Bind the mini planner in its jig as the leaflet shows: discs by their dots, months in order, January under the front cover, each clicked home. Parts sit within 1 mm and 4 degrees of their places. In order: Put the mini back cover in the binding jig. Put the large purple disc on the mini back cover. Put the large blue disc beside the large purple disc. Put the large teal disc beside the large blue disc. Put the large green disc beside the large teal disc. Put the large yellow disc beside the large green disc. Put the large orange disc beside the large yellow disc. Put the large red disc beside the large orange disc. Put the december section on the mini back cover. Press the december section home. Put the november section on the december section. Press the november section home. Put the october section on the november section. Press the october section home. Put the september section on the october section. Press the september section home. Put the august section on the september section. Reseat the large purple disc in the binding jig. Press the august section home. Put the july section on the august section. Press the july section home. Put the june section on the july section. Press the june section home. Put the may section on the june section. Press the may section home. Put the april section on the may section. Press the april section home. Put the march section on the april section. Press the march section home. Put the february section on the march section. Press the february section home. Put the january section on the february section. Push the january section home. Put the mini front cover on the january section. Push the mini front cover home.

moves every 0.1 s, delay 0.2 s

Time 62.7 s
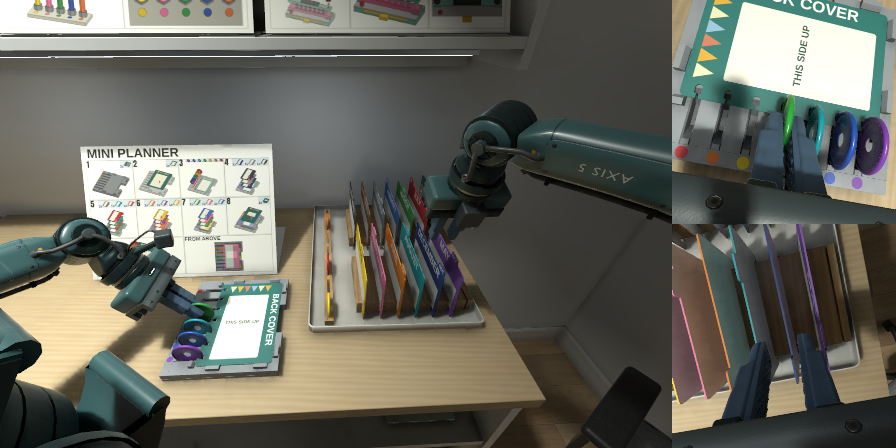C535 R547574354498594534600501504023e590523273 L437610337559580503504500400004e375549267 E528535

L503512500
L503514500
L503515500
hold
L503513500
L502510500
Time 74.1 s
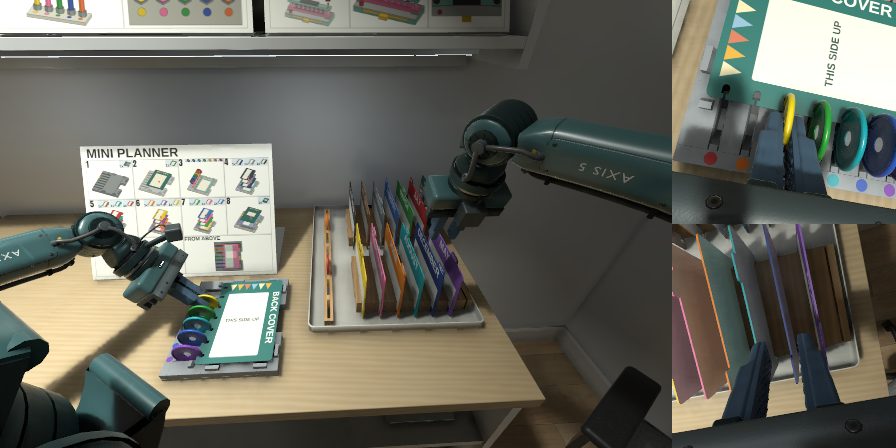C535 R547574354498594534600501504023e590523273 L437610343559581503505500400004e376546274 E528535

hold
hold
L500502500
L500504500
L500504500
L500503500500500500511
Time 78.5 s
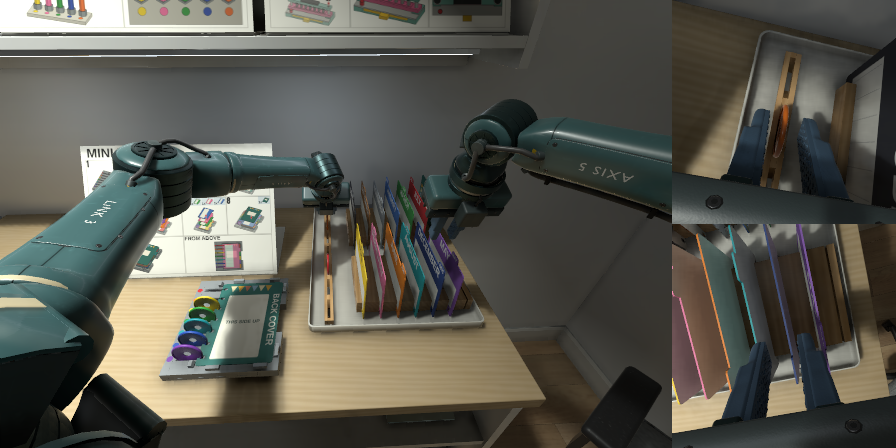C535 R547574354498594534600501504023e590523273 L494605417498581559600500504024e440540337 E528535

L500514500
L500507500499500499476
L500502500
L500501500500500500500
hold
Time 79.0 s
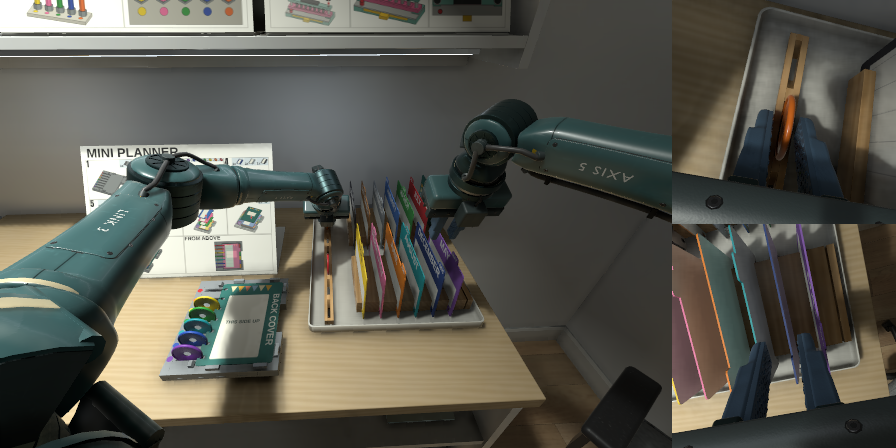C535 R547574354498594534600501504023e590523273 L494612417498581558600499504010e442543337 E528535

hold
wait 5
L500499500
L500493500
L500484500
L500473499e495484500
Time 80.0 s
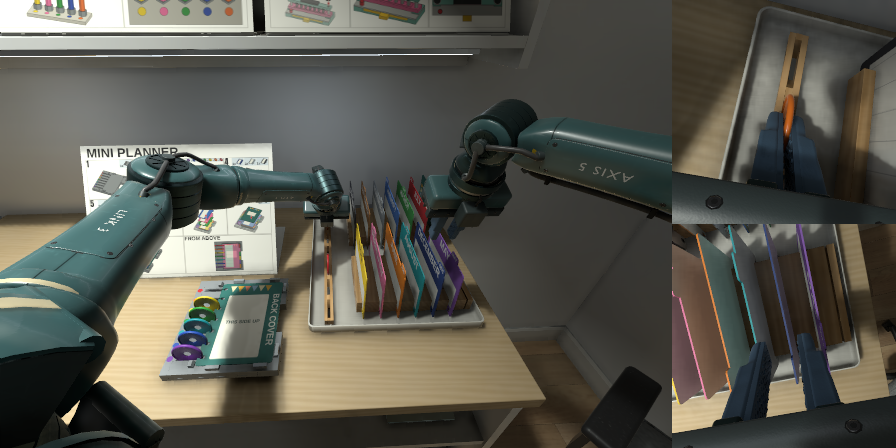C535 R547574354498594534600501504023e590523273 L494611417498581559600500504004e442543337 E528535

L499466498
L496469491500504500500
L492478481500510500500
L484487468500518500500
L479493456500524500500
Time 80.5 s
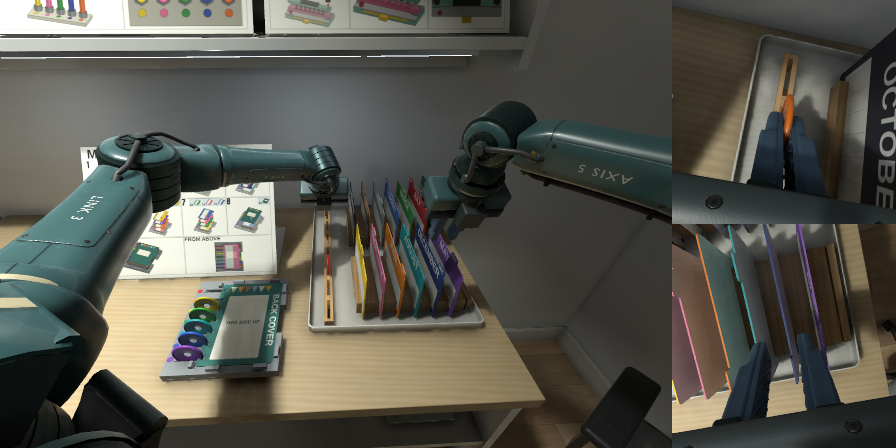C535 R547575354498594534600501504023e590523273 L491596411504581559600500493004e433535335 E528535

L477496448499527500500
L476496445499528500500
L473497445500529500500
L470498448500530500500
L465501454499530500500
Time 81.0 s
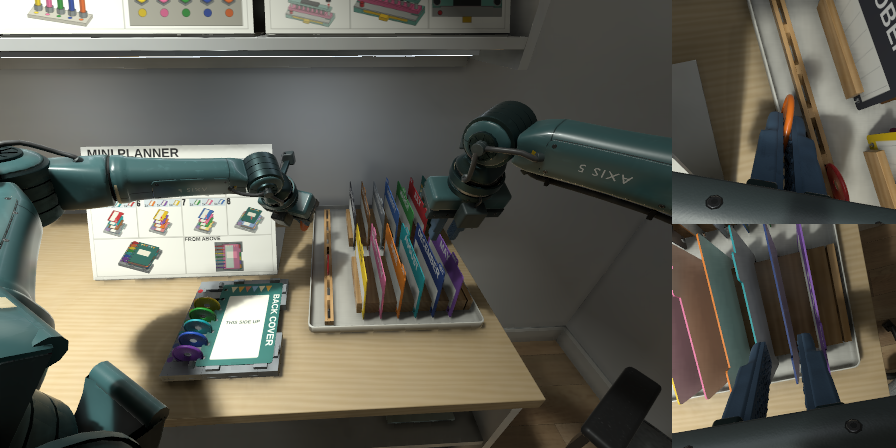C535 R547575354498594534600501504023e590523273 L479593386529581551587500450004e400536318 E528535

L460503460499530500500
L456505465500529500500
L454507467500529500500e477512454
L452508467500529500500e483513459
L451507466500530500500e488512465
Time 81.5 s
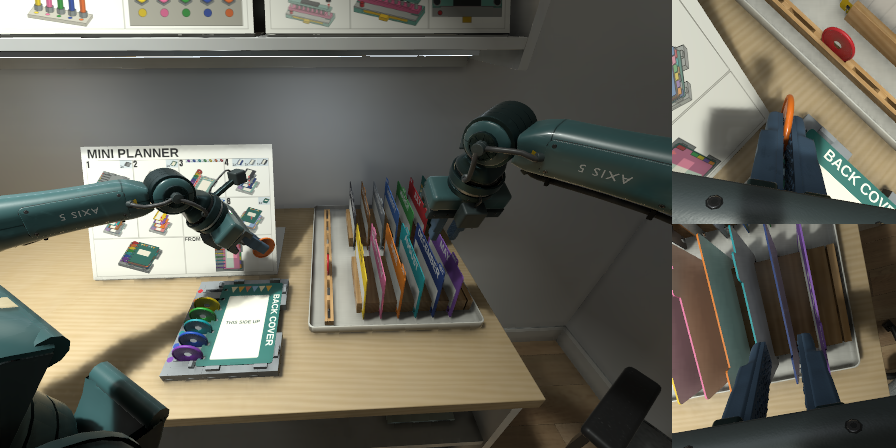C535 R547574354498594534600501504023e590523273 L457595364551581528548500412004e381541291 E528535

L457506470500527500500e492508473
L465505476499522500500e496506484
L477503485499514500500
L489502493500506500500
L496501498500502501500
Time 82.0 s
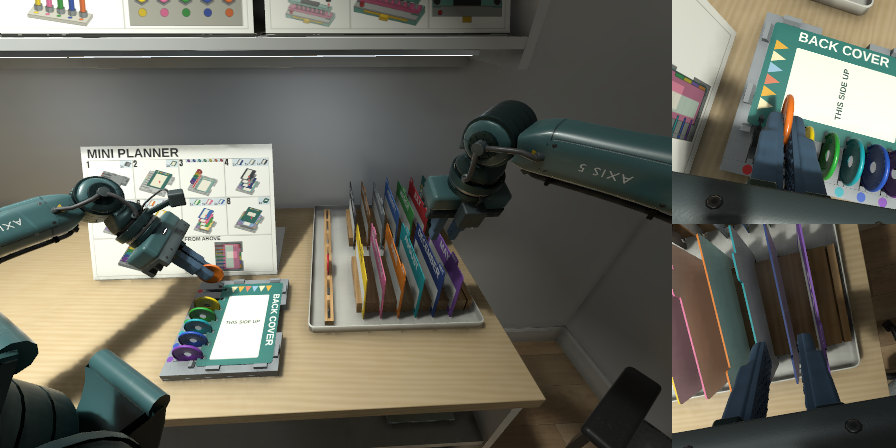C535 R547574354498594534600501504023e590523273 L437597350559580504507500400004e377546278 E528535

hold
hold
L501506501
L501513501
L501520500
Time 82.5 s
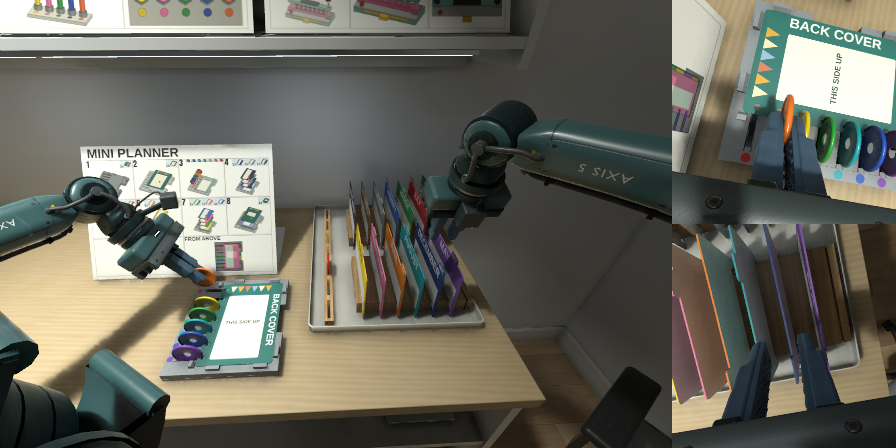C535 R547574354498594534600501504023e590523273 L436598350559581503505500400004e376546278 E528535

L501523500
L501522501
L500519501
L501516500
L502513500
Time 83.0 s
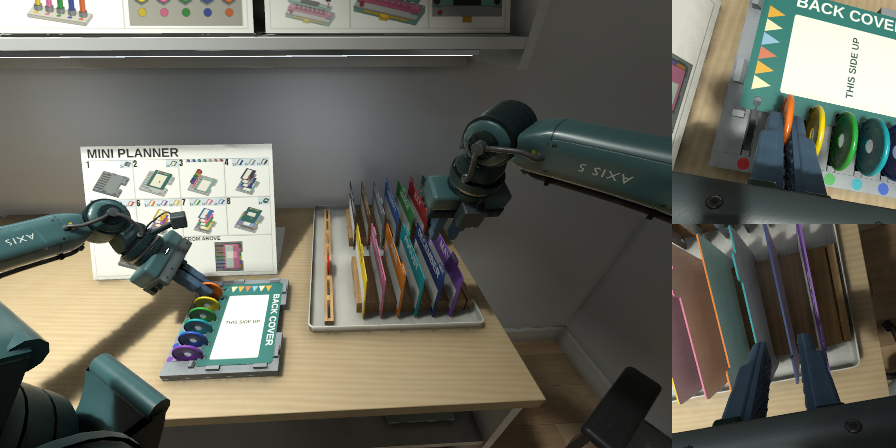C535 R547574354498594534600501504023e590523273 L437609350559581503505500400004e377545281 E528535

L503513500500500500500
L503515500
L503516499
hold
L503514499
L503511500
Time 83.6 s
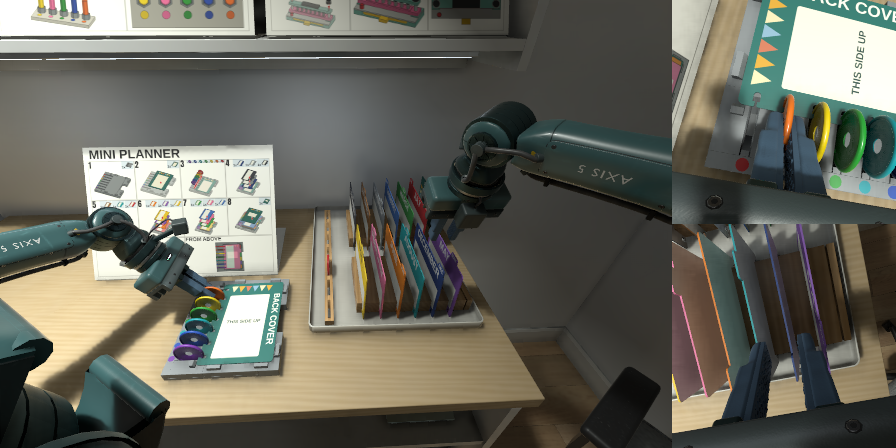C535 R547574354498594534600501504023e590523274 L436611351560580503505500400004e377545282 E528535

L502505500
L501499499e499503496
L500496500
L500495500
hold
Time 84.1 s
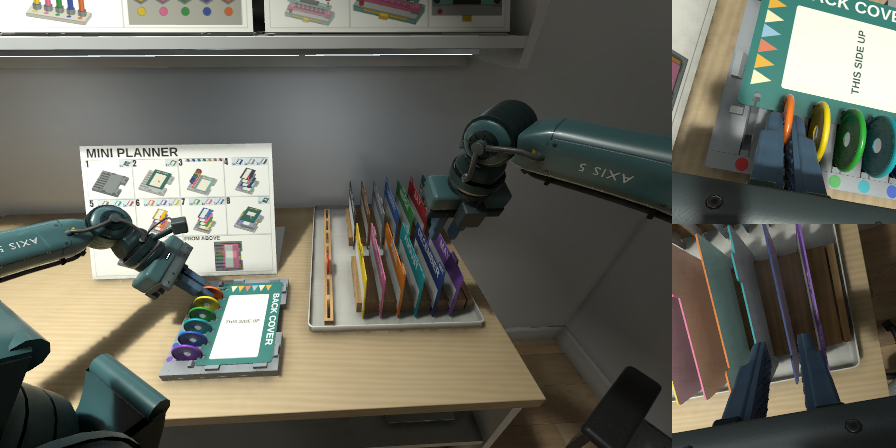C535 R547574354498594534600501504023e590523273 L436610350559581503505500400004e377545280 E528535

hold
hold
L500501500
L500503500
L500503500
L500502500500500500511
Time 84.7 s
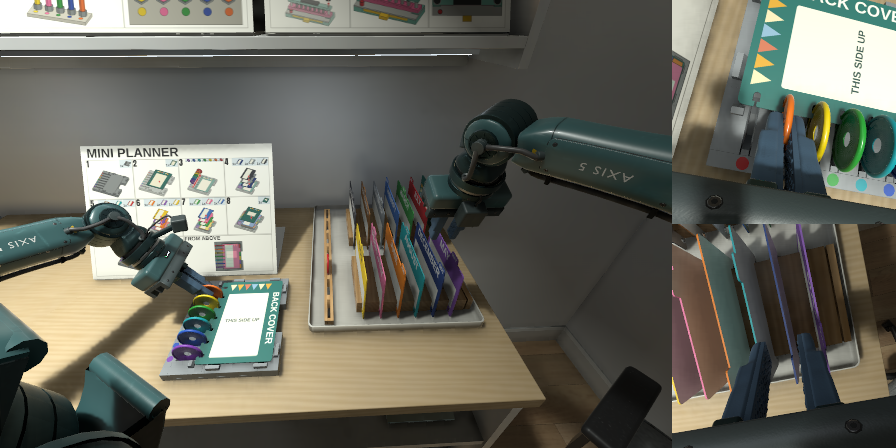C535 R547574354498594534600501504023e590523273 L436610350559581503505500400004e377545280 E528535

hold
hold
hold
hold
L500497500
L500491500
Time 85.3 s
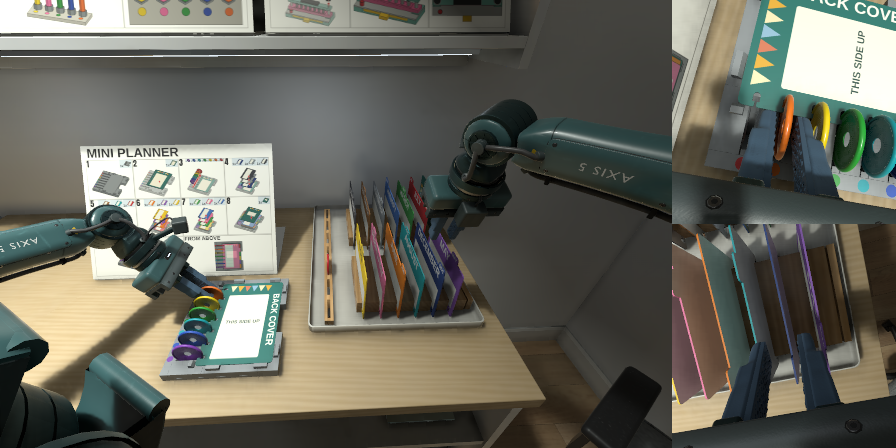C535 R547574354498594534600501504023e590523273 L436610350559581503505500400015e377545281 E528535

L501479500500499500500
L504470501500497500500
L513472505500491500500
L523480510499484500500
L533490515499476500500e502498508
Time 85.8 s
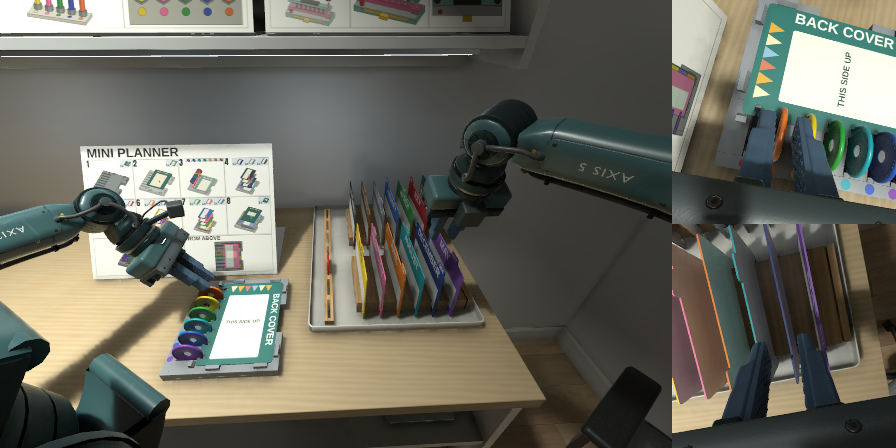C535 R547574354498594534600501504023e590523273 L439599351558581507511500401015e377545278 E528535

L539498517500471500509e504497514
L540500517500471499500e506493521
L538501515500472499500e510494527
L535501514500473500500
L534500514500474500500
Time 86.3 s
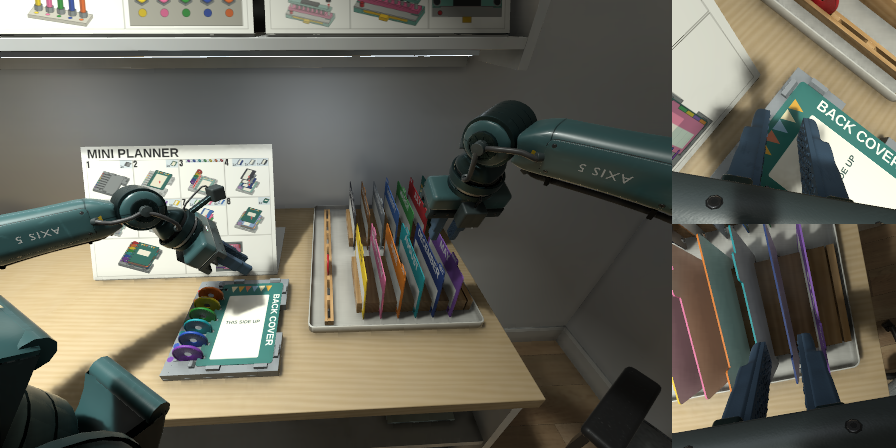C535 R547574354498594534600500504023e590523273 L459597359548581533557500418024e379542288 E528535

L534501514500473499500
L535502515500471499500
L537501516500469500500
L539501517500468500500
L539501516500468499500
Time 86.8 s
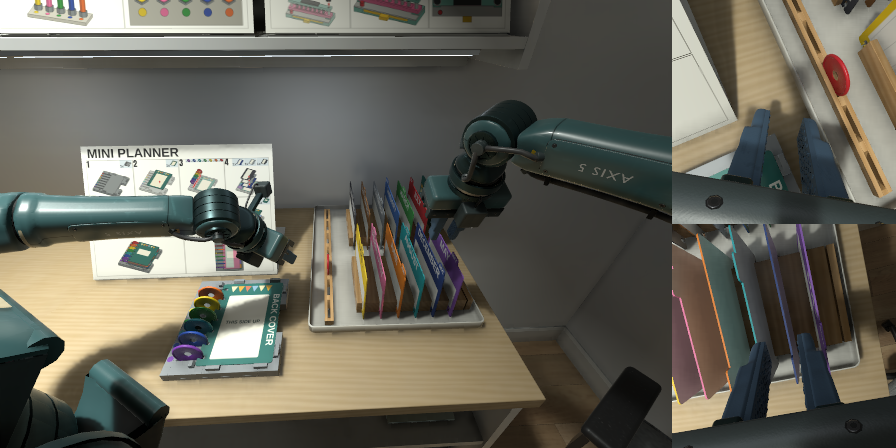C535 R547574354498594534600500504023e590523273 L478598367525581553590500457024e395537313 E528535

L535501513500472499500
L528500510500477500500
L517500506500485500500e534495516
L508500503500493500500e517496507
L502500500
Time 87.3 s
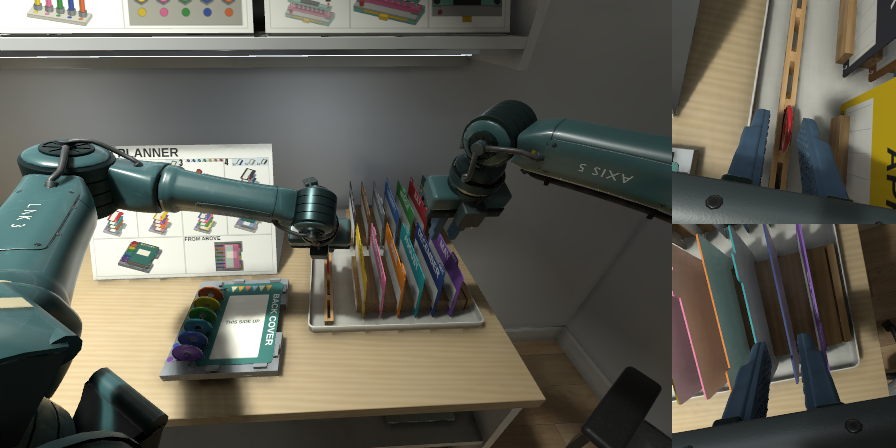C535 R547575354498594534600501504023e590523273 L495599373499581559600500502024e422536332 E528535

hold
hold
hold
L500506501
L500514501501500499500
L500520501
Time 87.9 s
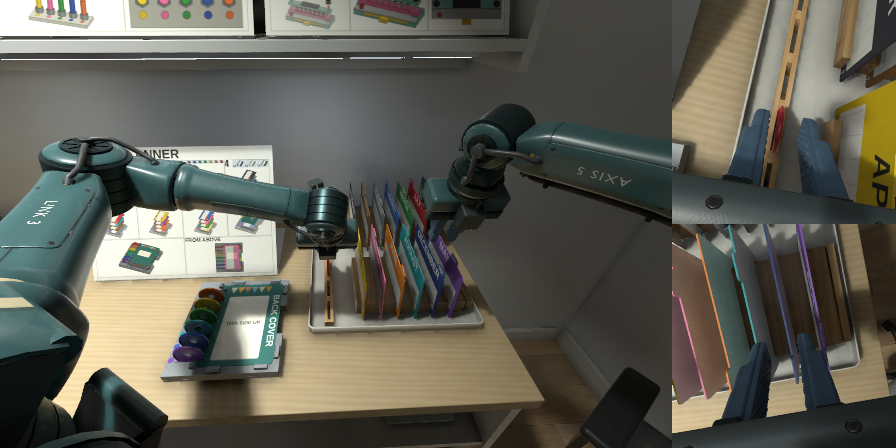C535 R547575354498594534600501504023e590523273 L495600374498581559600500504024e424537332 E528535

L500521501
L500521500
L500520500
L500514500
L500507500500500500476
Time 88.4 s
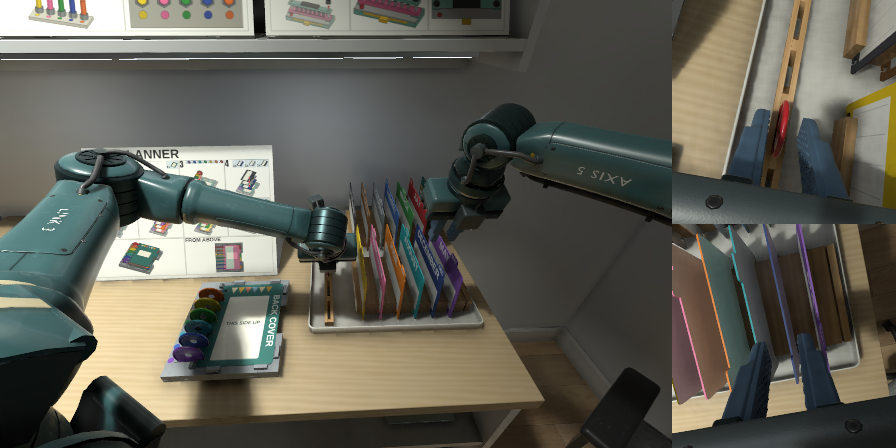C535 R547575354498594534600501504023e590523273 L495610374498581559600499504024e425542333 E528535

hold
hold
hold
hold
hold
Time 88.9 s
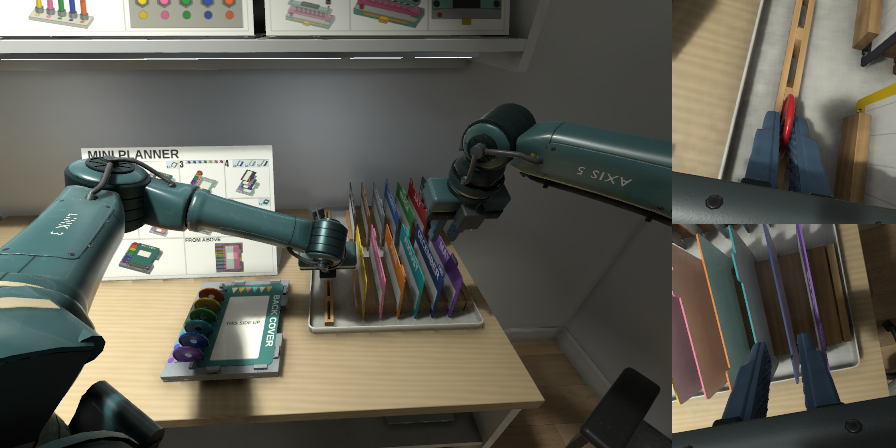C535 R547575354498594534600501504023e590523273 L495613374498581559600499504005e426543333 E528535

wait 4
L500499500
L500492500
L500484500
Re499500500 L500473500e495486499
L498467500500501500500e492483497
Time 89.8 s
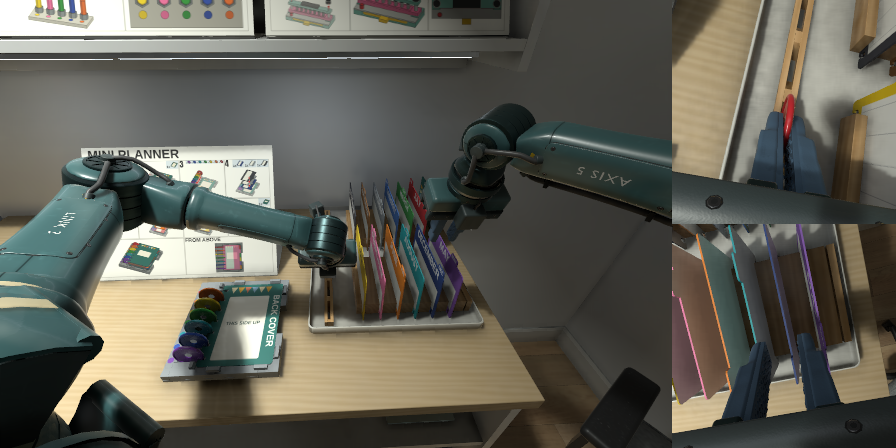C535 R547575354498594534600501504023e590523273 L495608374498581559600499504004e425541333 E528535

L492471498500506500500
L485480496500512500500
L475491494500520500500
L467498491500526500500
L461501489500530500500
